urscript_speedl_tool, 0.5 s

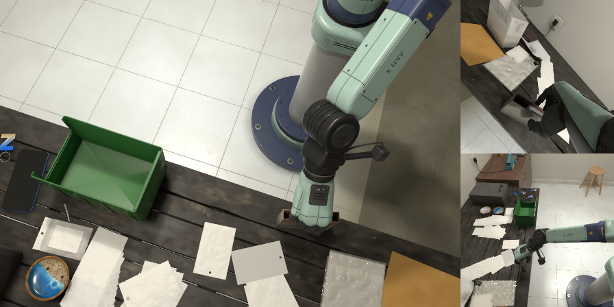R 195 809 165, -2 100 0, -7 0 -100, 20, tips 15 22 124, 15 70 125, 6 43 74, -10 41 66, -21 39 59. Camera 902, 3 94 35, 100 -3 0

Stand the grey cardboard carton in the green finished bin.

speedl(in_tool([0.001, 0.000, 0.004, 0.01, 0.01, -0.03]), a=5)
rq_move(208)
set_thumb([0.000, 0.005, 0.000])
set_index([0.000, -0.004, 0.000])
set_middle([0.000, 0.000, 0.000])
set_ring([0.000, 0.000, 0.000])
set_little([0.000, 0.000, 0.000])
